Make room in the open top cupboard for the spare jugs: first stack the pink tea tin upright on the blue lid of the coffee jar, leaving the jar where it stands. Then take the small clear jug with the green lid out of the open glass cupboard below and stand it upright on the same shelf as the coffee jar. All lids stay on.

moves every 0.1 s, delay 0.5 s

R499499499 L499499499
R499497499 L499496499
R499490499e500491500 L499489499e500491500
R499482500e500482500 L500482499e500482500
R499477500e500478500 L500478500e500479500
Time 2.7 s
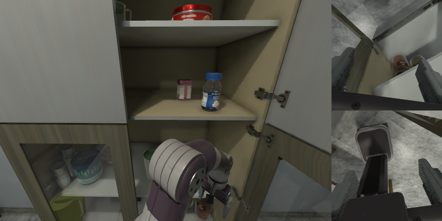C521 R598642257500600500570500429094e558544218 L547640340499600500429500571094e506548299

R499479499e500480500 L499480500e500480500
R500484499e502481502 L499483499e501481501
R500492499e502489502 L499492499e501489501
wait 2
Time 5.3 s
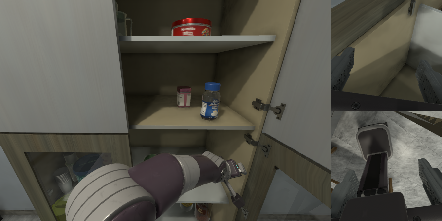C521 R598642257500600500570500429094e558544218 L565604349559563552421558519094e483544277

L499467508500493474500
L496466509500493474500
L495465509500494473500
L493465508499494473500
L490466506499493474500
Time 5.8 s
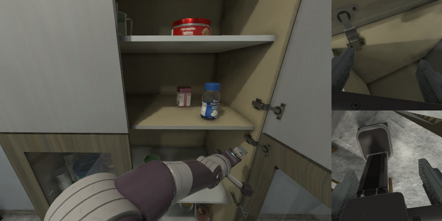C521 R598642257500600500570500429094e558544218 L568589354570533564450586510094e480545274

L488466506498493473500
L485467506497493474500
L482469507497492474500
L478471509496491474500
L475474512495491475500e502497502
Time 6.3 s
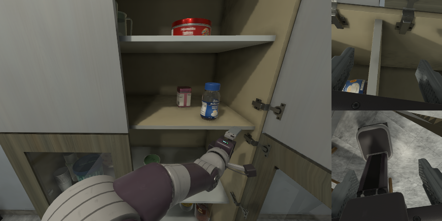C521 R598642257500600500570500429094e558544218 L566570358569498572498600505094e479545273

L471477515494490475500e503497502
L467480519493489476500e503498502
L464485522491489477500
L461488525490489477500
L458492527488490477500
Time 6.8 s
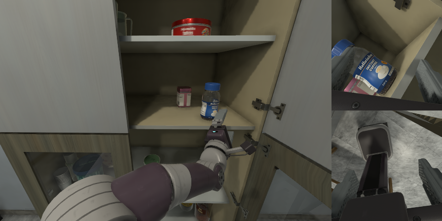C521 R598642257500600500570500429094e558544218 L557552362550472582546589503094e479545274

L458496529486492478500
L461498531485494478500
L468501534485496479500
L478503537486498480500
L487506538487500480500
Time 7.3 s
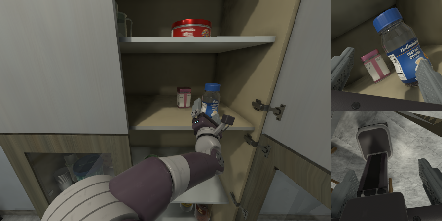C521 R598643257500600500570500429094e559544218 L539543373519469593580560504094e480545273

L494506537489502482500
L498505530492503487500
L499504519495502492500
L500502509497501496500
L501500502499501498500
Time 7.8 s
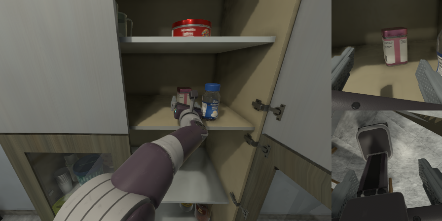C521 R598642257500600500570500429094e559544218 L520543392501491600597523501094e485544275

L500498499
hold
hold
L503502509
L506505519500501500500
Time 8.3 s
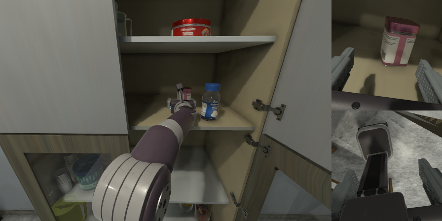C521 R598642257500600500570500429094e558544218 L518546405503505600600500497094e490544284

L509507528
L511508534500502501500
L512508537
L511508536501502500500
L510506533
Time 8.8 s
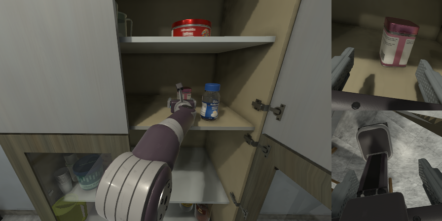C521 R598642257500600500570500429094e559544218 L518546407504505600600500496094e491544286

L507503529501501500500
L505501524501501500500
L503500520
L502499518
L501498517
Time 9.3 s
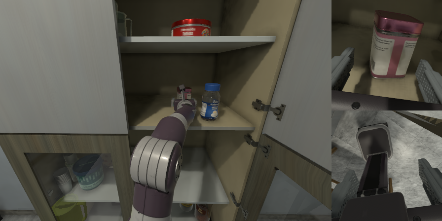C521 R598643257500600500570500429094e558544218 L524551426507506600600500493094e497547303

L501498514
L501498510
L500498504
hold
hold
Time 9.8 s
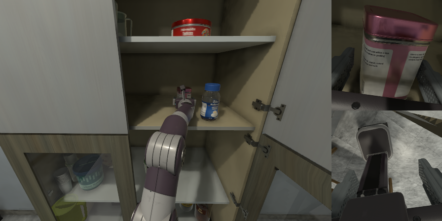C521 R598642257500600500570500429094e558544218 L527553440508505600600500492094e500553317

L500498498500500500460
L500499498500500500460
L500499499500500500460
L500499499500500500490
L500499498500500500490
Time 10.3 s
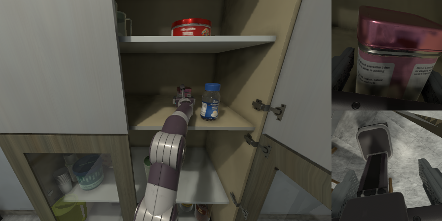C521 R598642257500600500570500429094e558544217 L527553445508505600600500492094e501555322

L500499498500500500490
hold
hold
L499499498
hold
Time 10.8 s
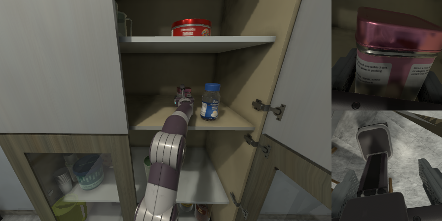C521 R598642257500600500570500429094e558544218 L527553445508505600600500492080e502556322

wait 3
L499498497
L498498496
hold
hold
L498493493500499500500
L498488487500498500500
L496482479500496500500
L494476473500496500500
L491469466500497500500
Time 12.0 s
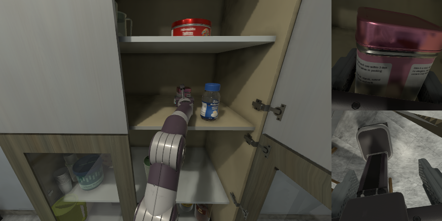C521 R598642257500600500570500429094e558544218 L527553445508505600600500492080e501555321

L489466461500498500500
L490465459
L493465459500501500500
L500464458
L508465459500501500500
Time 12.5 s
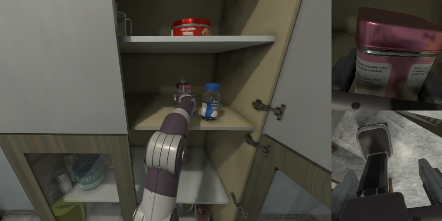C521 R598642257500600500570500429094e558544217 L524544436502505600600500498080e500551315

L514465461500502499500
R500500499 L516465465500503499500
L517468473500504500500
L518474483500504500500
L522480492500504500500
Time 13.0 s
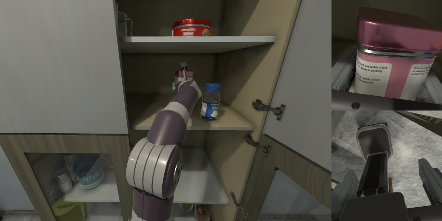C521 R598642257500600500570500429094e559544218 L522525414502505600600501498080e496545298

L527487499500505500500
L533494501501507500500
L537499500501508500500
L532501498501506500500
L523502497501504500500
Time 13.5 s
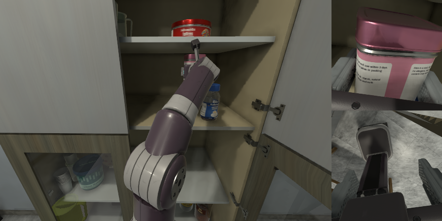C521 R598643257500600500570500429094e559544218 L531509400508505600600500492080e496545294

L515502497500503500500
L510501497500503500500
L505500498
hold
hold
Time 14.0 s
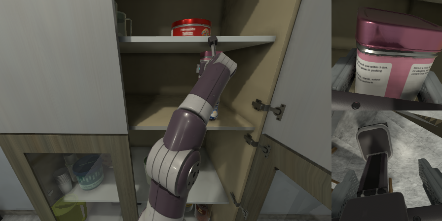C521 R598643257500600500570500429094e558544218 L549507400518505598598500482080e504547301

hold
L499501498
L499504499
L498504499
L498503499
L499502498
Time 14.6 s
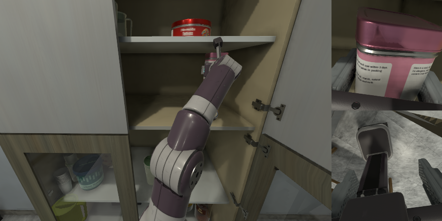C521 R598643257500600500570500429094e558544218 L553508400521505598598500478080e506548302

L499501498500500500514
hold
hold
hold
hold
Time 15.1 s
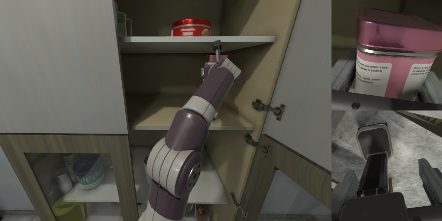C521 R598643257500600500570500429094e558544218 L553511400521505598598500478080e505547301

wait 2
L498499489
L497499478
L495499471
L493499468
L492502465499499500500
L490506464498498500500
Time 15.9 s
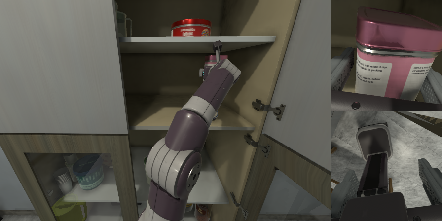C521 R598643257500600500570500429094e558544218 L553511400521505598598500478094e504547300

L490512469497496500500
L492520474496494501500
L493533479494491502500
L494544482493488502500
L494550483494487502500
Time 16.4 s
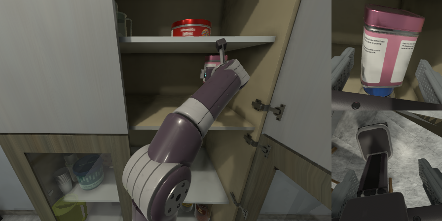C521 R598643257500600500570500429094e558544218 L551512385521505598598500479094e496544288

L494553485495487503500
L494554486495488502500
L493555487496488502500
L491555490497488502500
L490556492497488502500
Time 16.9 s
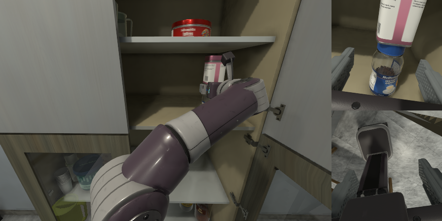C521 R598643257500600500570500429094e559544218 L546526371507511599600501493094e487543281

L490556495498488502500
L489556500499488502500
L488554506499488502500
L486553510499488501500
L485552513500488501500
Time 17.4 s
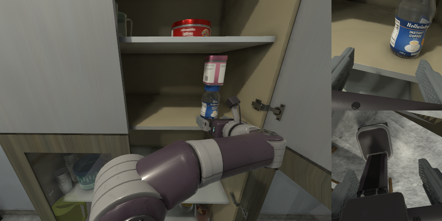C521 R598643257500600500570500429094e559544218 L542555364485517597599505515094e488544282

L485551515501488501500
L485549517501489501500
L485549518501489501500
L485549518501490500500
L484548518502490500500
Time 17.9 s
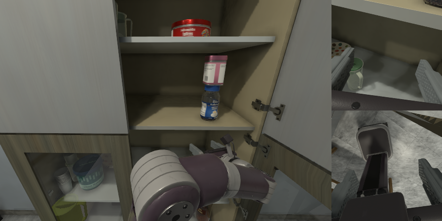C521 R598643257500600500570500429094e558544218 L536585365464516592593507536094e501545287

L483548517502491501500
L483548517502491501500
L483548517502491500500
L482548517502492500500
L481549517502493500500
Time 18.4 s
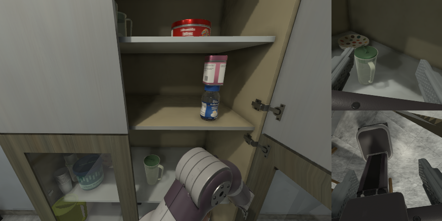C521 R598643257500600500570500429094e558544218 L528612374445513582583507555094e520555302

L482548516502493499500
L482547516503493499500
L482546515503493499500
L484540513502495499500
L487532510501497499500
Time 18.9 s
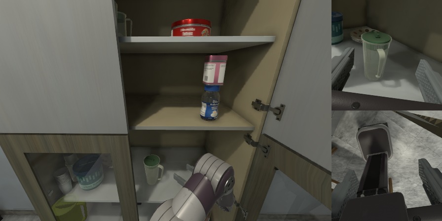C521 R598643257500600500570500429094e558544218 L518639384430509571572505569094e533575320

L491522507501498500500
L495512503501499500500
L498504501
hold
L500499499
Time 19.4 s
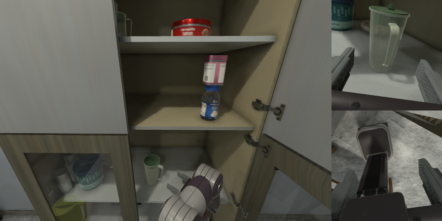C521 R598643257500600500570500429094e558544217 L509664393421506561561501579094e536599336

hold
L500499499
hold
L500499500
L501499500
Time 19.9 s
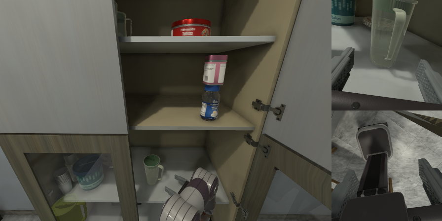C521 R598643257500600500570500429094e558544218 L506671395420505559559500580094e536606339

hold
hold
L499499499
hold
L495501502500499499500
L487506509
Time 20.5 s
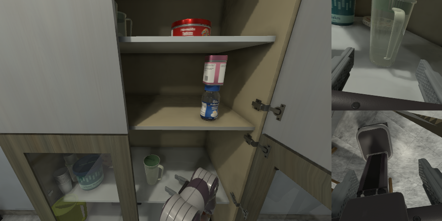C521 R598643257500600500570500429094e558544218 L507671395420505560560500580094e536606339

L478512516499498499500
L472516521499498499500
L469517523499498499500
L469516522499498499500
L472512519499499499500
L476506516
L479503513500500499500
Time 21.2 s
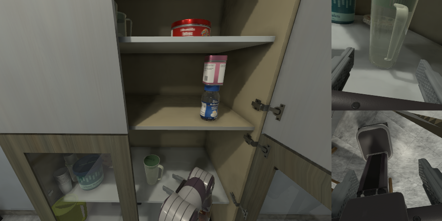C521 R598643257500600500570500429094e558544218 L501674400419506558558500582094e532609343

L481501510
L482500510
L483500510
L485500508
L488499507
